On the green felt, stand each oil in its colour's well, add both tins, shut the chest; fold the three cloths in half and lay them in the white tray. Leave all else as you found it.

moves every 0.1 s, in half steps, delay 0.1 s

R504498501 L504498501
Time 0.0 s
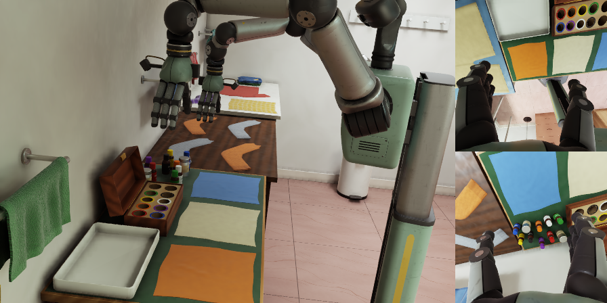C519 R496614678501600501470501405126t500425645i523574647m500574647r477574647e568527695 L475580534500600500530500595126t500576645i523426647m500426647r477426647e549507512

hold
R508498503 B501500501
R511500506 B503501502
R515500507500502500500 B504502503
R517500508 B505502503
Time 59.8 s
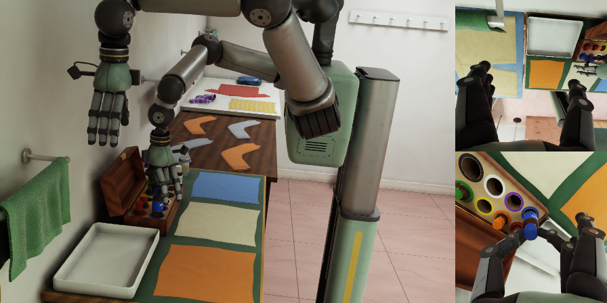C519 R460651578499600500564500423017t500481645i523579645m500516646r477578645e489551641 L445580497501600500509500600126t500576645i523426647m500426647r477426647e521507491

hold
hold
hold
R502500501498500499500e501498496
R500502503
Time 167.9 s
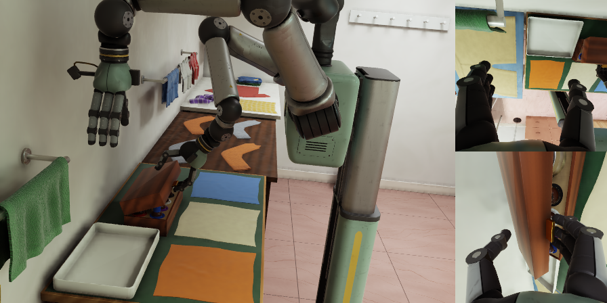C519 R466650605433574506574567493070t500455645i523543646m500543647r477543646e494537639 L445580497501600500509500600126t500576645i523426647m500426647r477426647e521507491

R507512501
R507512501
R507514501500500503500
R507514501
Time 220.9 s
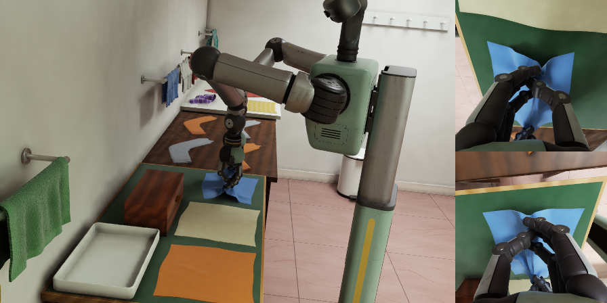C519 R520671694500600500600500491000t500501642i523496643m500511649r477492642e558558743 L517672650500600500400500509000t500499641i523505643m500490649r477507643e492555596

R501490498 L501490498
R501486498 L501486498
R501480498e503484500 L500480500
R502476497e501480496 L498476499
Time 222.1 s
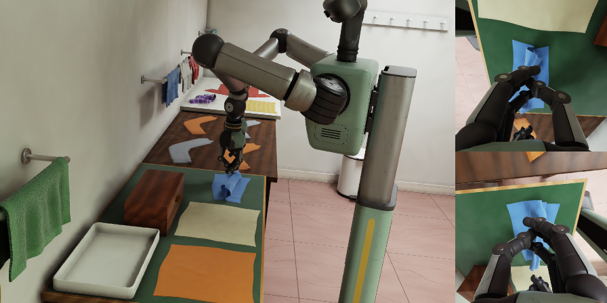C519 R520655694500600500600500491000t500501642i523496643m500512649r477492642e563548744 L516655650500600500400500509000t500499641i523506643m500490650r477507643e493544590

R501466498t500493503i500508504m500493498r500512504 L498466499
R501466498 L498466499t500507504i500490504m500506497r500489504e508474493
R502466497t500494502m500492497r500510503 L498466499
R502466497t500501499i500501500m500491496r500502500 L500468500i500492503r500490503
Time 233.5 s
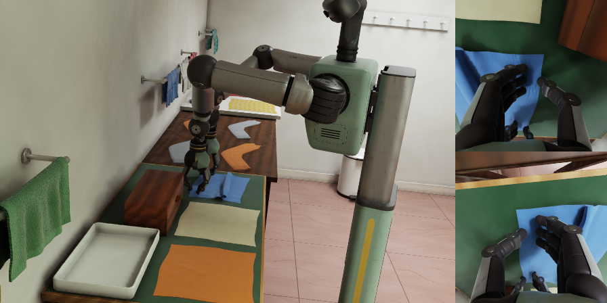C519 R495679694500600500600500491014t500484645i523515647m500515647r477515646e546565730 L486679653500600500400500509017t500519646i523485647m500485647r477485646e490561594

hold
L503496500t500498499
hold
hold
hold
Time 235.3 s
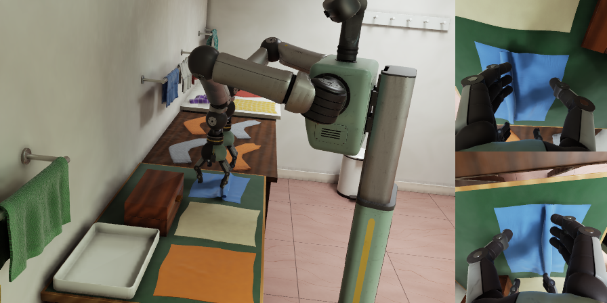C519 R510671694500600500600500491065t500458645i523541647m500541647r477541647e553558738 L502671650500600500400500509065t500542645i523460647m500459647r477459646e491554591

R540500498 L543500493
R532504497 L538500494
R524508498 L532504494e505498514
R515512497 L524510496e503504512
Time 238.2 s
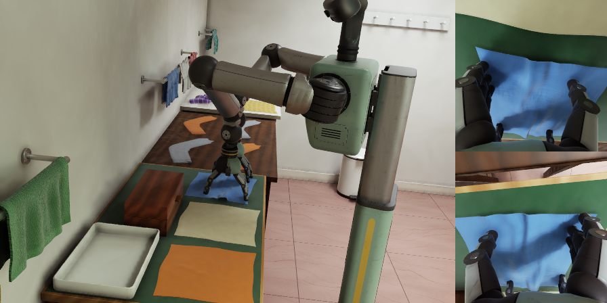C519 R520682693500600500600500491125t500427645i523578644m500570646r477572646e555564741 L515681649500600500400500509126t500577643i523424645m500424646r477426646e491562596

Rt500498499m500501500 Lt500499501m500502501
Rt500502500 Lm500502501
Ri500496501m500502500r500499500 Lt500499501i500502501
Rt500502501 Lm500502501
Ri500496501 L504502498i500502501
R501500498
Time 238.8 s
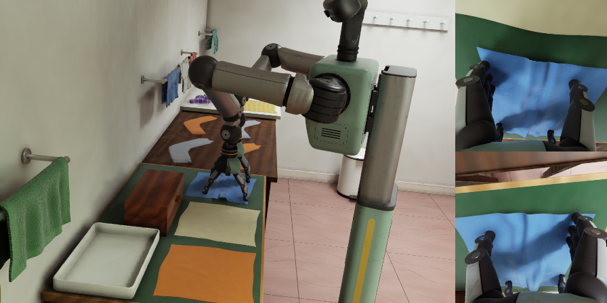C519 R520682693501600500600499491126t500427644i523573646m500572646r477571646e555564740 L515681649501600500400501509126t500577644i523425646m500425646r477426647e491562596

Ri500496501 L507502498t500499501i500502501
L507502498t500498501
R504500498m500500501 L507502498r500499500
L507502498t500497501
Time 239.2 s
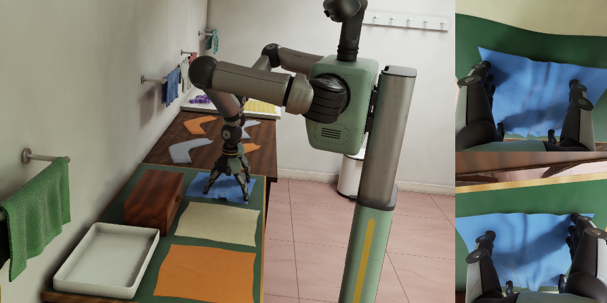C519 R520682693501600500600499491126t500427645i523571646m500572647r477571646e555564740 L515681649501600500400501509126t500577645i523427647m500427647r477427647e491562596

R504502498m500499500 L510502497
Li500499500
R504502498 L508504499
R504502498 L508504499m500499499
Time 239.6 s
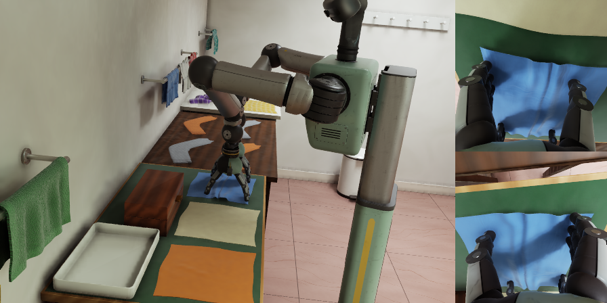C519 R520682693501600500600499491126t500427645i523570647m500571647r477571646e555564741 L516681649500600500400500509126t500576645i523428647m500427647r477426647e491562596

R506502499 L510504497i500499499r500499499
Ri500499501 L510504497i500498499m500498499
L510504497r500499499
Rt500501500 L510504497
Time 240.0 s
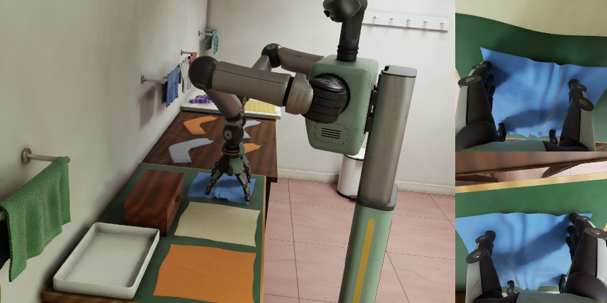C519 R521682693501600500600499491126t500427645i523569647m500570647r477571646e555564741 L517681649500600500400500509126t500576645i523427647m500427647r477426647e491562596

R504502498i500501500
L508504496i500498499
R504504498i500502499m500501499 L510504497t500497501m500499500
hold
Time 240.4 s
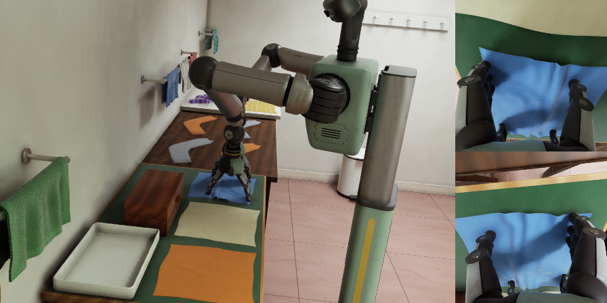C519 R521681693501600500600499491125t500427645i523569647m500570647r477571646e555564741 L518681648500600500400500509126t500576645i523426647m500426646r477426646e491562597

Ri500503499
Rm500501500
Ri500503499
hold
Ri500503499m500499500
R506502499i500503500
R504500498 L507500498i500500501
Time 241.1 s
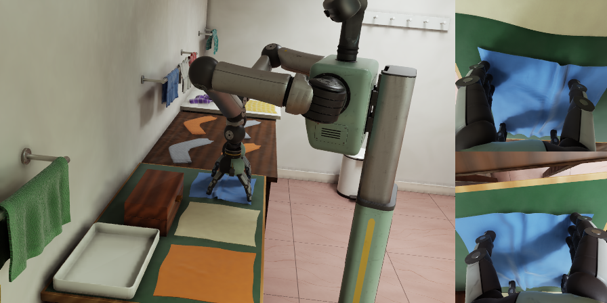C519 R521682693501600500600499491126t500427645i523571646m500571646r477571646e555565741 L518681648500600500400500509126t500576645i523425646m500426647r477426646e491563597

R503496500m500500501r500500501 L507496498
R503490500i500500501 L504488498i500501501
R501482498i500499500 L500480500
R497476498i500498500 L491476498t500501500i500501500m500501500r500500501
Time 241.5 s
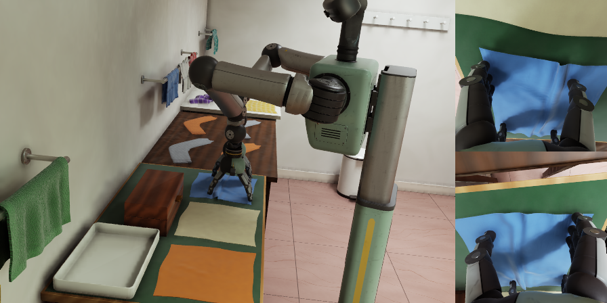C519 R521681693501600500600499491126t500427645i523574646m500571647r477571647e556564741 L519680648500600500400500509126t500574645i523425647m500425646r477426646e491562597

R495476496i500498500 L484476498
R491478495i500499500r500500499 L479480501r500501500
R488478496 L476482502r500501500
R485480496m500500499 L479484501
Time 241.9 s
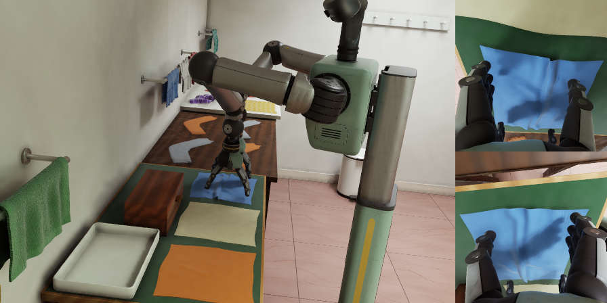C519 R520676693500600500600500491126t500428645i523571647m500571647r477571647e556561741 L515676649500600500400500509126t500575645i523426647m500426647r477426647e491558594

R488486496 L482488501e501488496
R494490498 L487490500e503488500
R498492499
L498496499
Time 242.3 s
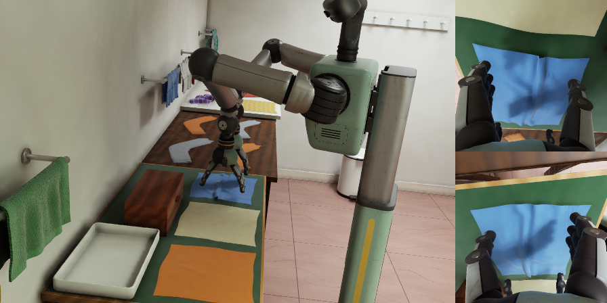C519 R517673692500600500600500491125t500428645i523571647m500571646r477571646e556559740 L511673649500600500400500509126t500575645i523426647m500426647r477426647e491555593

R501498498
hold
hold
Li500498499r500498499
Li500491496r500491496
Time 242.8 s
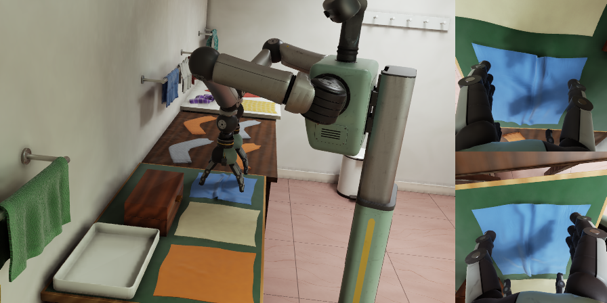C519 R517672692500600500600500491126t500428645i523571647m500571646r477571646e555559740 L510673649500600500400500509126t500575645i523426647m500426647r477426647e491555593

Li500484492r500486493
Li500477486r500482490
Li500482488r500486492
Li500486489r500487491
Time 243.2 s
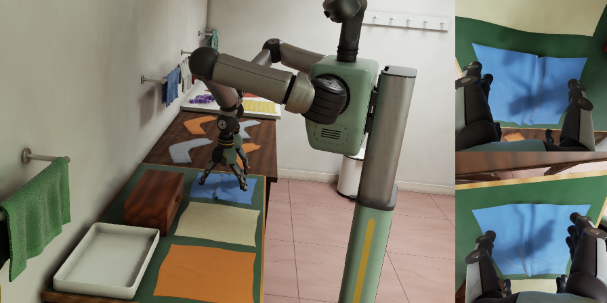C519 R517672692500600500600500491126t500428645i523571647m500571646r477571646e555559740 L510673649500600500400500509126t500575645i523411640m500426647r477413641e491555593

Lr500489492
hold
hold
Ri500502499r500502500
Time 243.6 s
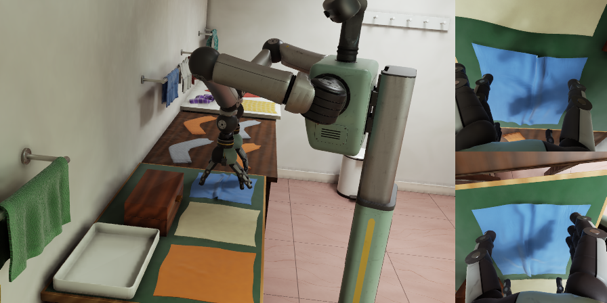C519 R517673692500600500600500491126t500428645i523571647m500571646r477571646e555559740 L510673649500600500400500509126t500575645i523397629m500426647r477398630e491555593

Rt500499500i500510496m500501500r500510497
Rt500498500i500519491m500502500r500520491
Rt500497500i500523488m500503500r500522488
Ri500521487r500520488
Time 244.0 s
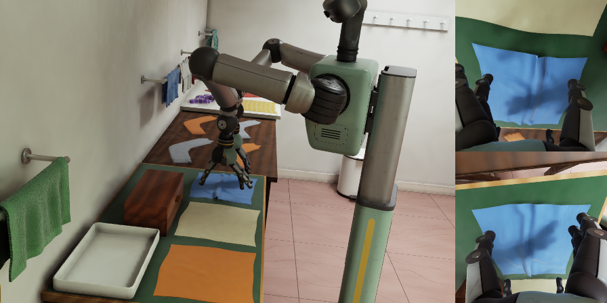C519 R517673692500600500600500491126t500426645i523584641m500573646r477584641e555559740 L510673649500600500400500509126t500575645i523397629m500426647r477398630e491555593

Ri500515490r500514490
Ri500507494
Ri500503497r500503497
Rr500504497
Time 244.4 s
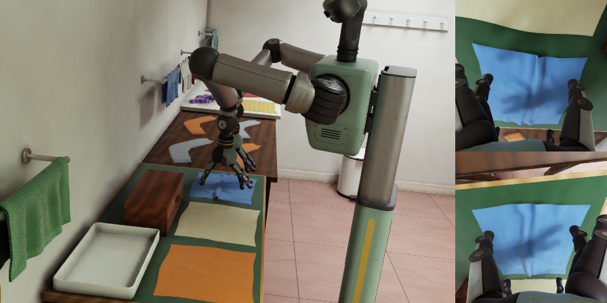C519 R517673692500600500600500491126t500424645i523601630m500574646r477599632e555559740 L510673649500600500400500509126t500575645i523397629m500426647r477398630e491555593

Rt500504500m500495500r500503497 L501500498t500497500m500504500
R501500498t500507500m500492500 Lt500494500m500507500
Rt500510500i500501500m500490500r500501499 L503502500t500491499m500510500
R501502498t500511500m500490500 Lt500490499m500510500
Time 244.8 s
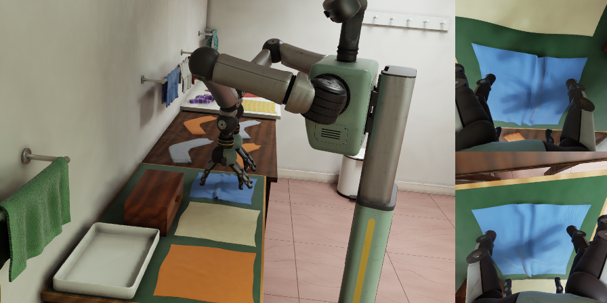C519 R517673692500600500600500491120t500429645i523602629m500568646r477602630e555559740 L510673649500600500400500509121t500571646i523397629m500432647r477398630e491555593

Rt500509500m500489500 L501502498t500491499m500510500
R501502498t500508500m500489500 Lt500492500m500511500
R501502498t500506499m500489500 L503502500t500493500m500511500
R503502500t500506499m500489500 L502502501t500493500m500511500
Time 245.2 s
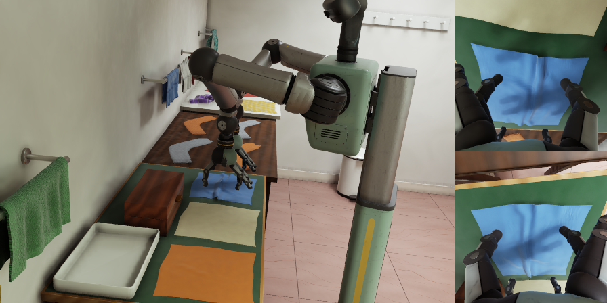C519 R517673692500600500600500491094t500441645i523603629m500553646r477603629e555560740 L511674649500600500400500509095t500559645i523397629m500447647r477398630e491556593

R503502500t500507499m500488500 L500502500t500493500m500511500
R501502498t500508500m500488500 L501502498t500493500m500512500
R501502498t500508500m500488500 L503502500t500492500m500512500
R501502498t500509500m500488500 L503502500t500491500m500512500
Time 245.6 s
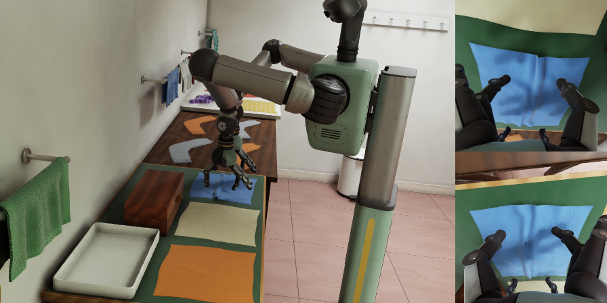C519 R517674692500600500600500491076t500447645i523603629m500541646r477603629e555560740 L510674650500600500400500509077t500553645i523397629m500458647r477398630e491556593

R500504500t500509500m500495500 L502504501t500491500m500511500
R500504500t500509500m500495500 L500504500t500491500m500505500
R501504498t500509500 L500504500t500491500m500504500
R501502498t500510500 Lt500491500
